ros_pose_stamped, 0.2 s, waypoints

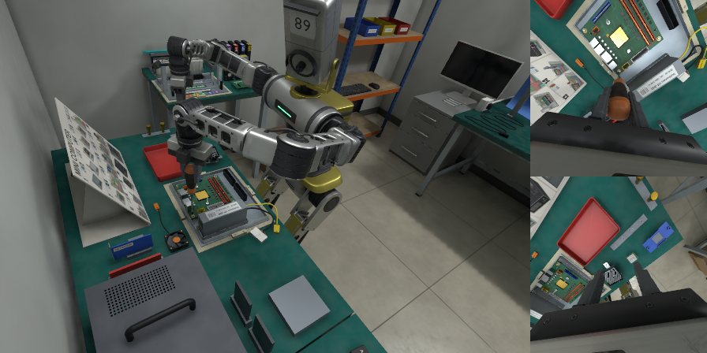R 341 -330 220, 0 0 -100, -50 -87 0, 52. L 450 43 193, 0 0 -100, -61 79 0, 28. Base. Camera 677 675 777, -47 -60 -64, -84 52 13
right_pose: {position: {x: 0.3413, y: -0.3304, z: 0.2196}, orientation: {x: 0.966, y: -0.257, z: 0.000, w: 0.001}}
right_gripper: {position: 0.0521}
left_pose: {position: {x: 0.4504, y: 0.0432, z: 0.1931}, orientation: {x: -0.321, y: 0.947, z: -0.002, w: 0.002}}
left_gripper: {position: 0.0285}
base: {forward: 0.0000, left: 0.0000, turn_left: 0.000}

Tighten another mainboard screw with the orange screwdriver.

right_pose: {position: {x: 0.3408, y: -0.3305, z: 0.2200}, orientation: {x: 0.966, y: -0.257, z: 0.000, w: 0.001}}
left_pose: {position: {x: 0.4505, y: 0.0432, z: 0.1936}, orientation: {x: -0.704, y: 0.711, z: -0.001, w: -0.002}}
left_gripper: {position: 0.0186}
base: {forward: 0.0000, left: 0.0001, turn_left: 0.000}
